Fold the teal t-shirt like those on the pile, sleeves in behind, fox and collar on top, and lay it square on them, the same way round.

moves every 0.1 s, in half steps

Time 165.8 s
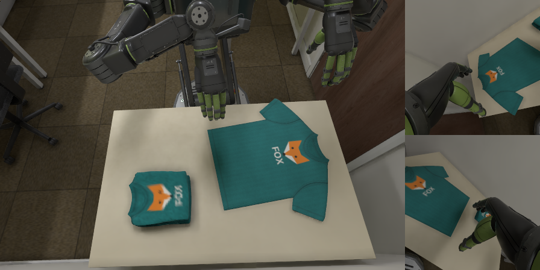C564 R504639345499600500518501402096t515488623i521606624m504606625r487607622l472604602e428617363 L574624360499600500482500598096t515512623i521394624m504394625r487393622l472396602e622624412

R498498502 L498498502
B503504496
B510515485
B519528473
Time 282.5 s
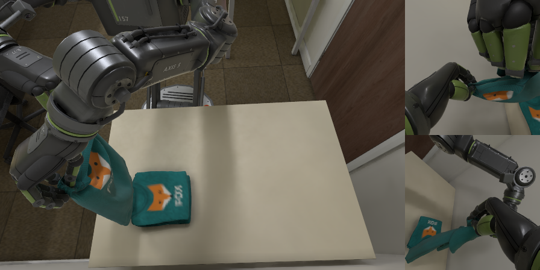C564 R438592306519591462594472479000t510552618i520556625m502560627r487552622l473553609e354586371 L441591273494595470594515531000t513453621i522442625m503441625r487446622l472445609e501584348

hold
hold
hold
hold
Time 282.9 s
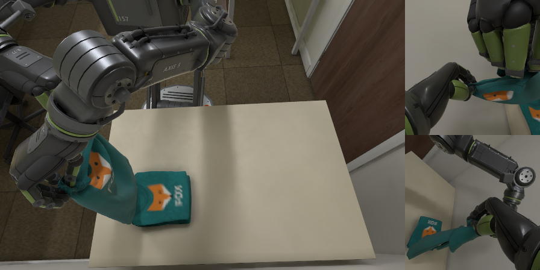C564 R438592306519591462594472479000t510552618i520556625m502560627r487552622l473553609e354586371 L441591273494595470594515531000t513453621i522442625m503441625r487446622l472445609e501584348

hold
hold
hold
hold
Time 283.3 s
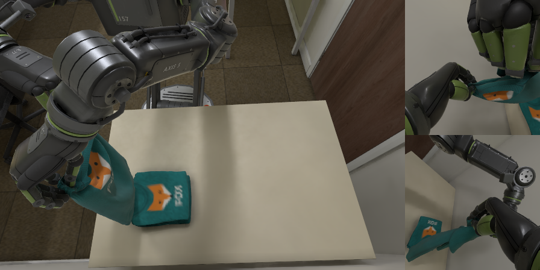C564 R438592306519591462594472479000t510552618i520556625m502560627r487552622l473553609e354586371 L441591273494595470594515531000t513453621i522442625m503441625r487446622l472445609e501584348

hold
R500502500 L500502502
R500508498 L500508498
R502516494 L502518494
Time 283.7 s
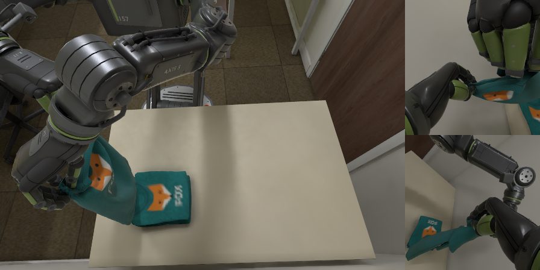C564 R438593305519591462594472479000t510552618i520556625m502560627r487552622l473553609e354587370 L441592272494595470594515531000t513453621i522442625m503441625r487446622l472445609e501585348

R502524490 L502526492
R502530486 L504530490
R504534488 L504532490
R504534492 L502534492
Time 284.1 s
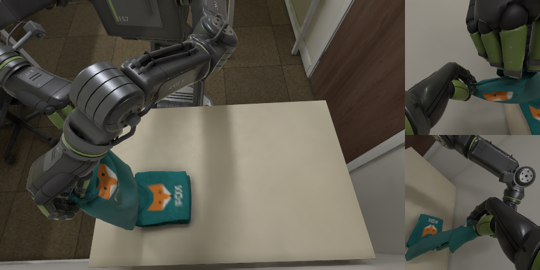C564 R438601302519591462594472479000t510552618i520556625m502560627r487552622l473553609e355590369 L441600270494595470594515531000t513453621i522442625m503441625r487446622l472445609e502589347

R504532496 L502532496
R508530500 L510532500
R516530503500500502500 L516530505
R526530505 L524530505
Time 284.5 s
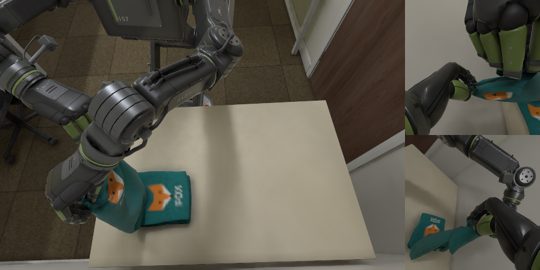C564 R441608301518591462594472479000t510552618i520556625m502560627r487552622l473553609e355594368 L443607269494595470594515531000t513453621i522442625m503441625r487446622l472445609e505595346

R530530505e512508492 L530528505
R530528505e514504492 L532528507
R528526505500500502500 L530526507
R528524507 L528526507
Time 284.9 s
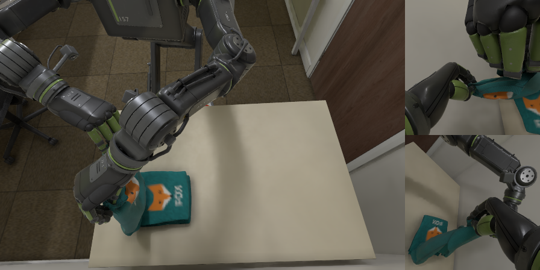C564 R448615302517591463594474479000t510552618i520556625m502560627r487552622l473553609e358596367 L451614270494595470594516531000t513453621i522442625m503441625r487446622l472445609e513601347

R530522505 L528522505502500500500
R530524505500500502500 L530522505
R530524505 L530524507
R530522505 L530522507502500500500e526512507
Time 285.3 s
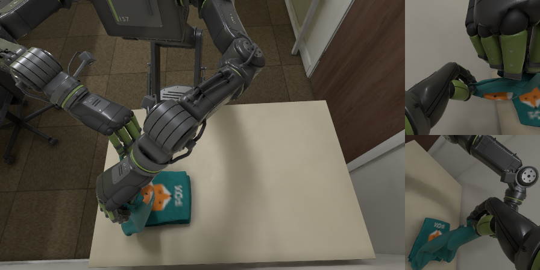C564 R454620303516591463594475479000t510552618i520556625m502560627r487552622l473553609e362597365 L457620271494596471594515531000t513453621i522442625m503441625r487446622l472445609e519605348

R530522507500500500500 L530522505
R528522505 L530522505
R528524505502500502500 L528524505
R528524505 L526524505502502500500
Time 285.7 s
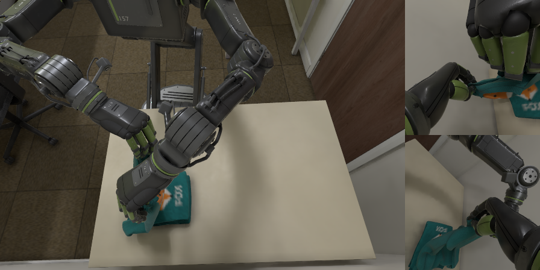C564 R461626303515592464595476479000t510552618i520556625m502560627r487552622l473553609e367599363 L464625271494596472594515531000t513453621i522442625m503441625r487446622l472445609e525608350

R528524505 L528524505
R526524505500500500500 L528526507502500500500
R526524507 L526524507
R526526505500500502500 L524526505
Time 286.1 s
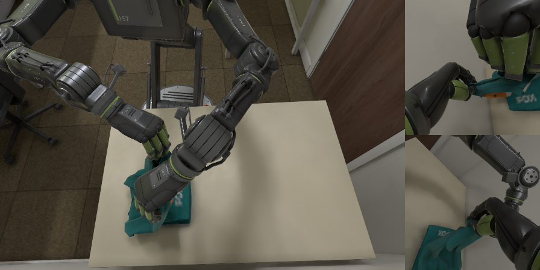C564 R468632304515592465595477479000t510552618i520556625m502560627r487552622l473553609e372601362 L470631272493596473594515531000t513453621i522442625m503441625r487446622l472445609e529612352

R526526505 L526524505
R524526505502500500500 L526526505502500500500
R524526505 L526526505
R524526505e526506495 L524528505502500500500
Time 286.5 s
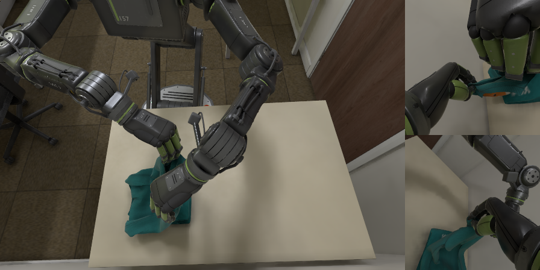C564 R474638304514593466595477479000t510552618i520556625m502560627r487552622l473553609e377604361 L476638272493596474594515531000t513453621i522442625m503441625r487446622l472445609e533616354

R524526505500500500500 L524526505e512508504
R522524505 L522524505502500498500
R518518505500500500500 L516516505
R510516504 L512516504
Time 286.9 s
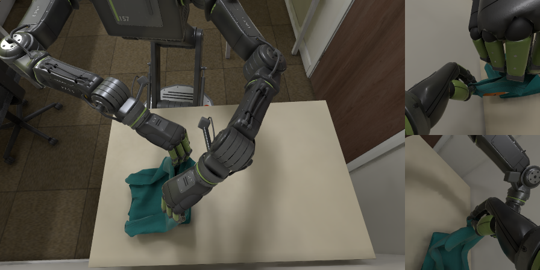C564 R478644305514593466595478479000t510552618i520556625m502560627r487552622l473553609e381605360 L481643273494597475594514531000t513453621i522442625m503441625r487446622l472445609e536618356

R506506504 L506506504
R502502504 L502502504
hold
L498496502
R498496502
hold
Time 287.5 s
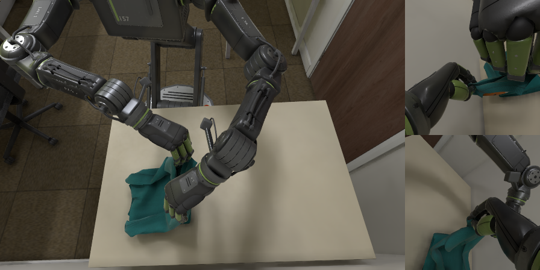C564 R479645305514593466595478479000t510552618i520556625m502560627r487552622l473553609e382606360 L482644273494597475594514531000t513453621i522442625m503441625r487446622l472445609e537618357

hold
hold
R498496504 L496496504
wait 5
R494492502 L494492502
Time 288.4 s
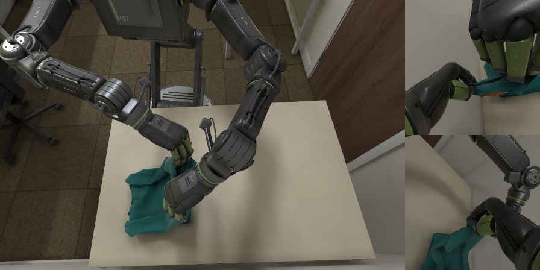C564 R479645305514593466595478479000t510552618i520556625m502560627r487552622l473553609e382606360 L482644273494597475594514531000t513453621i522442625m503441625r487446622l472445609e537618356

R488484502 L490484502
R482472501500500498500 L482472503
R474462503 L476462503
R468454503 L468452501
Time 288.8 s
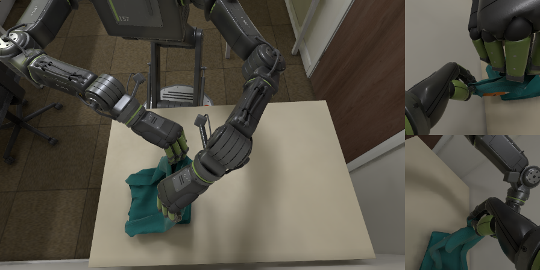C564 R475640305515593466595477479000t510552618i520556625m502560627r487552622l473553609e379604361 L478639273494597475594514531000t513453621i522442625m503441625r487446622l472445609e535616355

R464448503500500498500t510526483 L464446501498500502500
R462446503 L462444503
R462446501500500498500 L464446503
R462448501498500498500 L462446501498500500500
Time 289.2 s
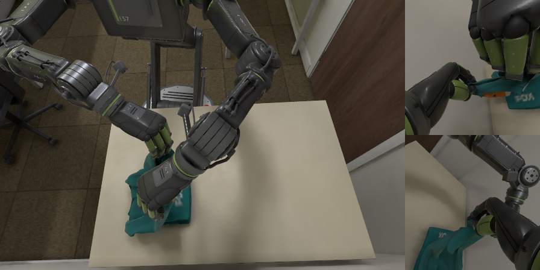C564 R468628304516593466595476479000t510552618i520556625m502560627r487552622l473553609e372600362 L470628272493596474594515531000t513453621i522442625m503441625r487446622l472445609e529611352

R460448503 L460448503
R458448503 L460448503498500500500
R458450503498500498500 L460448503
R460450505e474478511 L458448505496500498500
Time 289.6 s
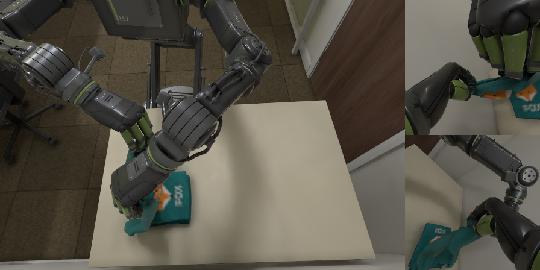C564 R459617304517592465594475479000t510552618i520556625m502560627r487552622l473553609e366596364 L462616272493596473594516531000t513453621i522442625m503441625r487446622l472445609e522604349

R458450505498502500500 L458450505
R456450505498502500500 L458450505498500500500
R458452505 L458450505498500500500
R462456503498500498500 L460454505
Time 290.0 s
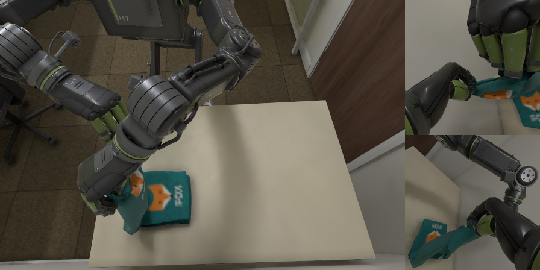C564 R450607305517592464594474479000t510553618i520556625m502560627r487552622l473553609e360591367 L453606272494596471594515531000t513453621i522442625m503441625r487446622l472445609e515597347

R466462503 L466462505498500500500e468470499
R476474503 L476474503e478476501
R486482504 L486484504498500500500
R494492502 L494490504
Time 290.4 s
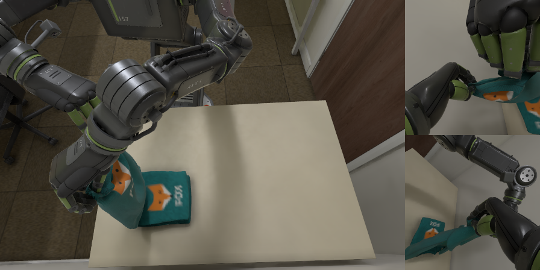C564 R444601305518591463594473479000t510553618i520556625m502560627r487552622l473553609e358590368 L447600273494595471594515530000t513453621i522442625m503441625r487446622l472445609e510592347

hold
hold
hold
R500498504
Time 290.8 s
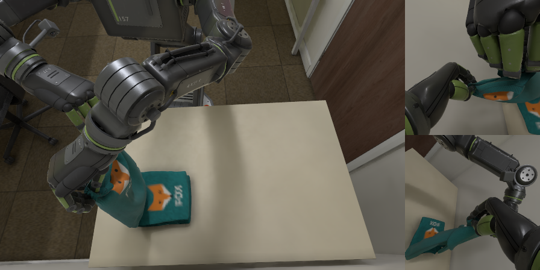C564 R444601304518591463594473479000t510553618i520556625m502560627r487552622l473553609e357590368 L447600273494595470594515530000t513453621i522442625m503441625r487446622l472445609e509592347

R500498504498500500500
hold
L502500502
hold
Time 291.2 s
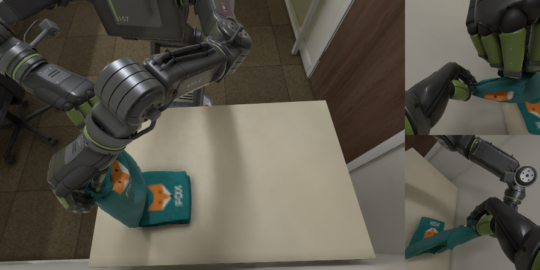C564 R444601305518591463594473479000t510553618i520556625m502560627r487552622l473553609e357590368 L447600273494595470594515530000t513453621i522442625m503441625r487446622l472445609e510592347

hold
L500496504
hold
hold
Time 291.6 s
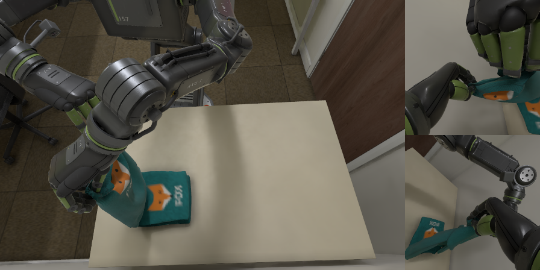C564 R444601305518591463594473479000t510553618i520556625m502560627r487552622l473553609e357590368 L447600273494595470594516530000t513453621i522442625m503441625r487446622l472445609e510592347

hold
hold
hold
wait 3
R502500502 L500502504
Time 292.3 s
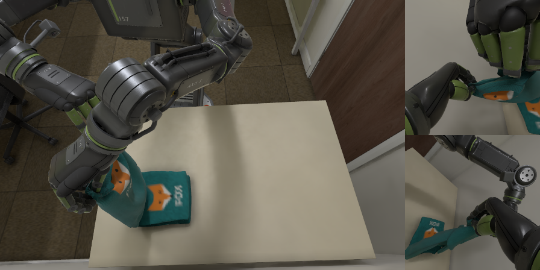C564 R444601305518591463594473479000t510553618i520556625m502560627r487552622l473553609e357590368 L447600273494595470594516530000t513453621i522442625m503441625r487446622l472445609e510592347

R504506504 L502508504
R508516504 L508516502
R514522502 L512522502
R520526503 L516528503
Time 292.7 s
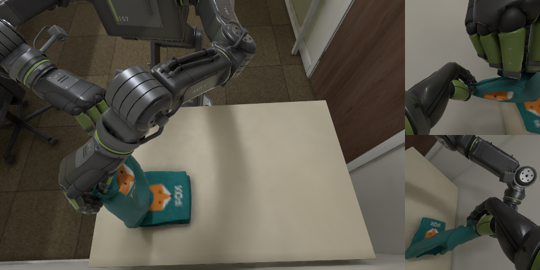C564 R446605305518591463594473479000t510553618i520556625m502560627r487552622l473553609e358592368 L449604273494595470594515530000t513453621i522442625m503441625r487446622l472445609e512595347

R522528505 L520530503
R524528505e510506494 L524530503
R526528503 L526526505
R526526503 L528526505
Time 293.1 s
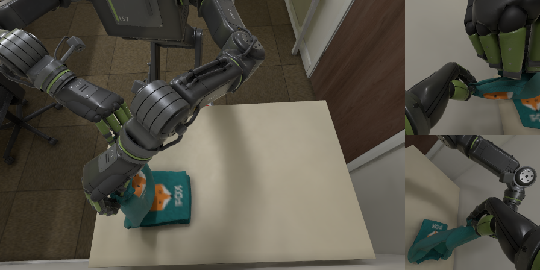C564 R452612305518591463594473479000t510553618i520556625m502560627r487552622l473553609e360593366 L455611273494595470594516530000t513453621i522442625m503441625r487446622l472445609e518600348

R526526505 L528526505
R528524505500500502500 L528524505
R530524505 L528522505502500500500
R530522505 L530522505
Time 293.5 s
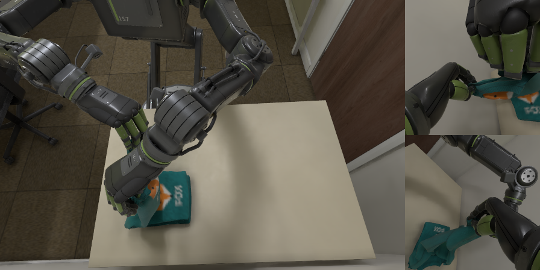C564 R459618305517591463594474479000t510553618i520556625m502560627r487552622l473553609e364595365 L461617273494595471594516531000t513453621i522442625m503441625r487446622l472445609e524605350

R530522505500500500500 L530524505502500500500
R530522505 L530522505
R528524505502500502500 L528522505
R528524505 L528522505
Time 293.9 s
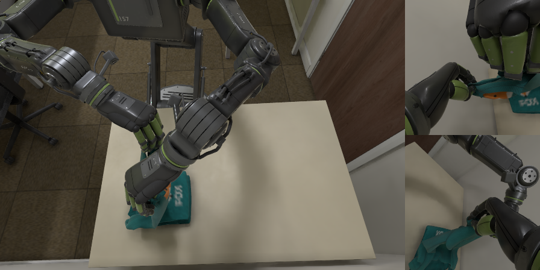C564 R466624306516592464595476479000t510553618i520556625m502560627r487552622l473553609e369597363 L468623274493596471594516531000t513453621i522442625m503441625r487446622l472445609e529609352

R528524505 L528524505502500500500
R526524505500500500500 L526526505
R526524505 L526526505
R526526503500500502500e526504495 L526526505502500500500e518510511
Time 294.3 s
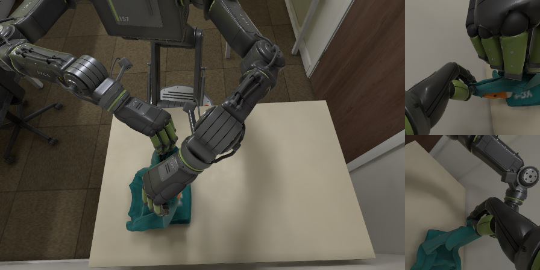C564 R472630306515592465595476479000t510553618i520556625m502560627r487552622l473553609e374600361 L475629274493596472594516531000t513453621i522442625m503441625r487446622l472445609e533612354

R528526505 L526526505
R526526505502500500500 L526526505
R524528505502500500500 L524526505
R522526503 L524526503502500500500
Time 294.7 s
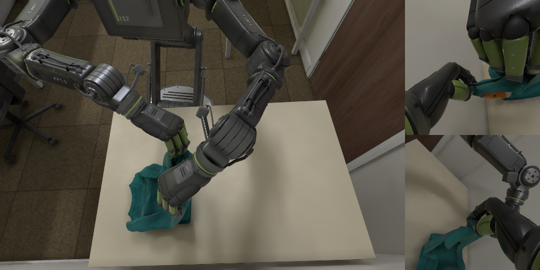C564 R478636307514593466595477479000t510553618i520556625m502560627r487552622l473553609e380601360 L481636275493596473594515531000t513453621i522442625m503441625r487446622l472445609e537615356

R524528503500500500500 L524528503
R524528505 L524528503
R522528505500500500500 L522528505502500500500
R520524503502500500500 L520526505
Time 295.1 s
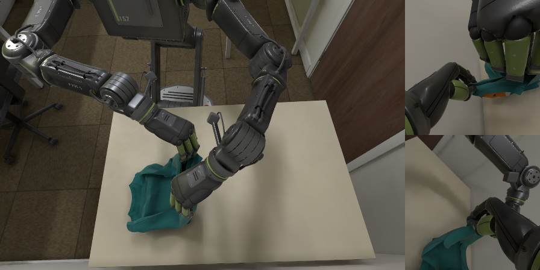C564 R484643307514593467595478479000t510553618i520556625m502560627r487552622l473553609e385605360 L486643275493597475594515531000t513453621i522442625m503441625r487446622l472445609e540618359

R516522503 L516522503
R510514502 L510514502
R504508504 L504506502
R500502504 L502500502
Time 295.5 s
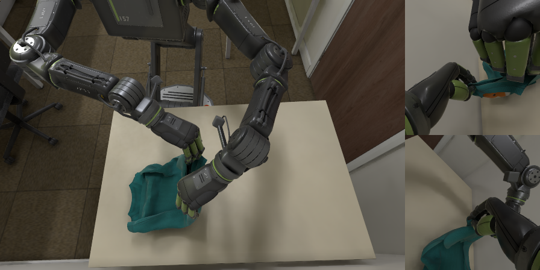C564 R486646307514593467595478478000t510553618i520556625m502560627r487552622l473553609e388607360 L488646275493597475594515531000t513453621i522442625m503441625r487446622l472445609e541620360

hold
L498498504
hold
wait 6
R496498502 L496496502
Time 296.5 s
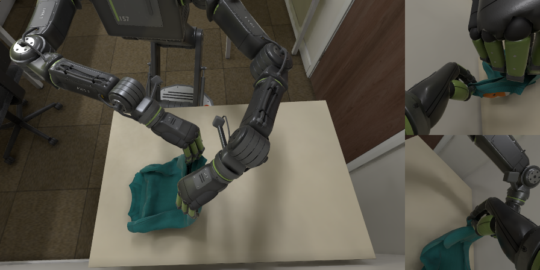C564 R486646307514593467595478478000t510553618i520556625m502560627r487552622l473553609e388607360 L488646275493597475594515531000t513453621i522442625m503441625r487446622l472445609e541620360

R490498502 L490496502500502500500 B500502501
R480498501500502500500 L480498501 B499505503
R472498499 L470498499500502500500 B499508506
R466498499500504500500e472492501 L462496499500504500500 B499510508
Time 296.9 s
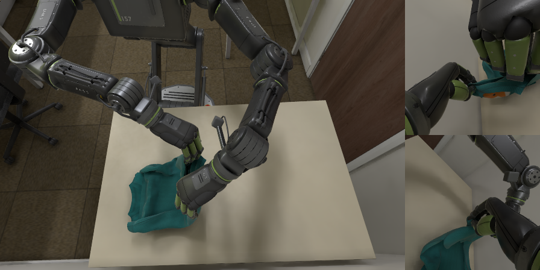C564 R485647307514593467595478479000t510553618i520556625m502560627r487552622l473553609e387607359 L488646275493597475594515531000t513453621i522442625m503441625r487446622l472445609e542620359

R460498499e466494503 L454496499500504500500e473496483 B499512510
R454496499500504500500 L446498498500504500500e471494483 B498514510
R450496498500504500500 L446496496498504500500 B498514510
R452498498500504500500 L450498498500504500500 B498513510
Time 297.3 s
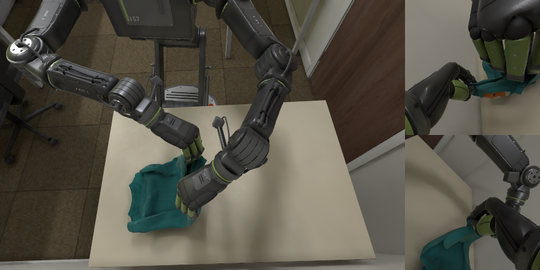C564 R486647307514593467595478478000t510553618i520556625m502560627r487552622l473553609e387606358 L488646275493597475594515531000t513453621i522442625m503441625r487446622l472445609e544620358

R456496499500504500500 L452496498500504500500 B499512510
R462496499500504500500 L456496499 B499511508
R470498499 L468498499498502500500 B499509506
R480498499 L478498501 B499506504
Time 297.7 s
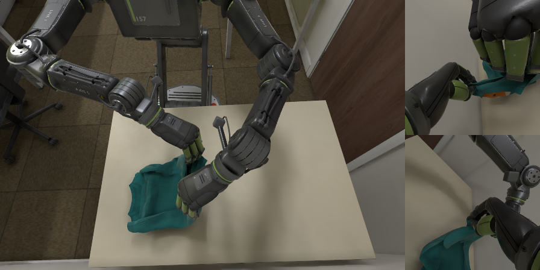C564 R486647307514593467595478478000t510553618i520556625m502560627r487552622l473553609e387607358 L489646275493597475594515531000t513453621i522442625m503441625r487446622l472445609e546619358

R490498502
hold
L496496502
hold
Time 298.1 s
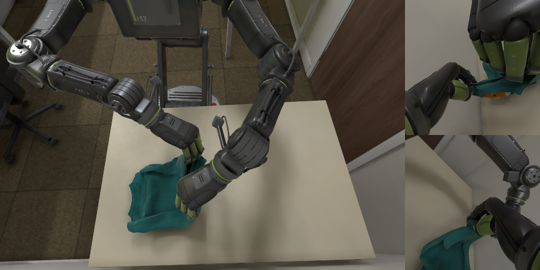C564 R485647307514593467595478479000t510553618i520556625m502560627r487552622l473553609e387607358 L488646275493596475594515531000t513453621i522442625m503441625r487446622l472445609e546619358

hold
hold
hold
R498496504
hold
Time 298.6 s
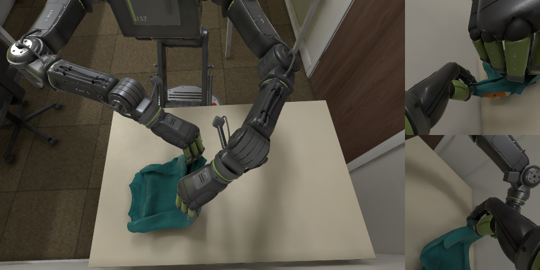C564 R486646307514593467595478479000t510553618i520556625m502560627r487552622l473553609e387607358 L488646275493596475594515531000t513453621i522442625m503441625r487446622l472445609e546619358

hold
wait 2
R504500502 L504500502
R510504502 L510504502
R518510503502500502500 L520510503
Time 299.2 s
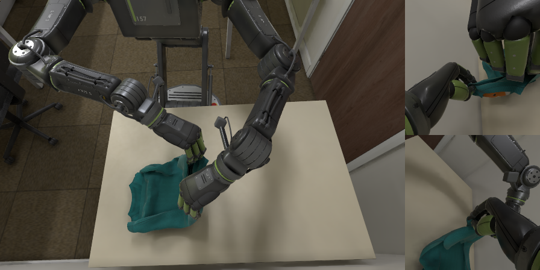C564 R487647307514594467595478479000t510553618i520556625m502560627r487552622l473553609e388607358 L490647275493596475594515531000t513453621i522442625m503441625r487446622l472445609e547620358

R526516503504498504500 L526514503502502500500
R532518503 L532516503
R532520503502498502500 L532518503502502498500
R532520503504498502500 L532520505
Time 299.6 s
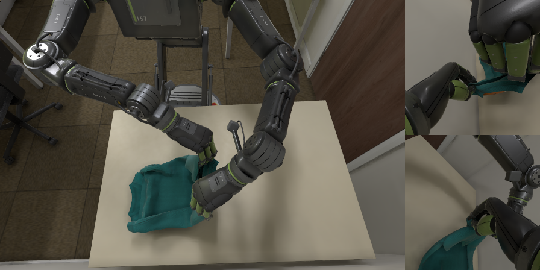C564 R495652307512595470596482480000t510553618i520556625m502560627r487552622l473553609e396609357 L497651275493597476594514530000t513453621i522442625m503441625r487446622l472445609e549622360

R532520503504500504500 L530520505502502498500
R532520503502500504500 L532520503
R532522503502498502500 L532522503502502500500
R530522503504496502500 L532522505
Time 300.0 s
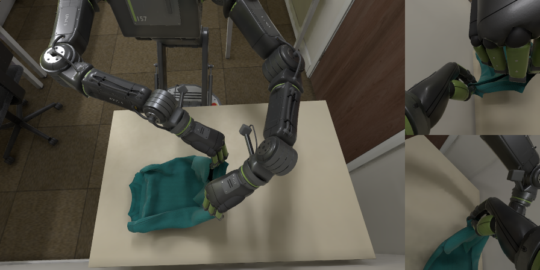C564 R502658308510596473597485480000t510553618i520556625m502560627r487552622l473553609e405612357 L505657275493597478595514529000t513453621i522442625m503441625r487446622l472445609e551623361

R530522503 L530522503504500498500
R528522505502498502500 L528522503504502498500
R524520503502496502500 L524520503502502500500
R518514503502498500500 L518514505
